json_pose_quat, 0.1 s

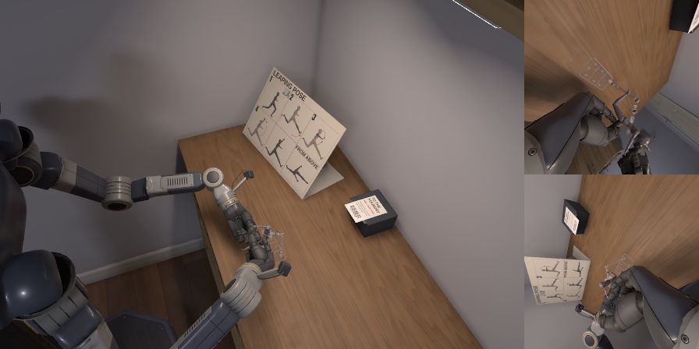R 548 -188 202, 38 93 -1, 44 -19 -87, 36, tips 15 12 125, 15 82 126, 6 43 74, -10 40 66, -21 39 60. L 571 -147 115, -7 -97 22, -24 23 94, 1, tips 16 -36 125, 17 -60 125, 6 -45 63, -10 -42 56, -22 -41 51. Base. Camera 262 -690 1093, 34 58 -74, 86 -52 -1
{"right": {"position": [0.548, -0.188, 0.202], "rotation": [0.633, -0.711, -0.043, -0.303], "gripper": 0.036, "thumb": [0.015, 0.012, 0.125], "index": [0.015, 0.082, 0.126], "middle": [0.006, 0.043, 0.074], "ring": [-0.010, 0.040, 0.066], "little": [-0.021, 0.039, 0.060]}, "left": {"position": [0.571, -0.147, 0.115], "rotation": [0.776, 0.618, -0.104, 0.073], "gripper": 0.001, "thumb": [0.016, -0.036, 0.125], "index": [0.017, -0.060, 0.125], "middle": [0.006, -0.045, 0.063], "ring": [-0.010, -0.042, 0.056], "little": [-0.022, -0.041, 0.051]}, "base": [0.000, 0.000, 0.000]}

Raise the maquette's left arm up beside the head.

{"right": {"position": [0.537, -0.209, 0.208], "rotation": [0.634, -0.710, -0.043, -0.303], "index": [0.016, 0.081, 0.125]}, "left": {"position": [0.570, -0.145, 0.113], "gripper": 0.007, "thumb": [0.016, -0.030, 0.125], "index": [0.017, -0.065, 0.126], "ring": [-0.010, -0.042, 0.057], "little": [-0.021, -0.041, 0.052]}}
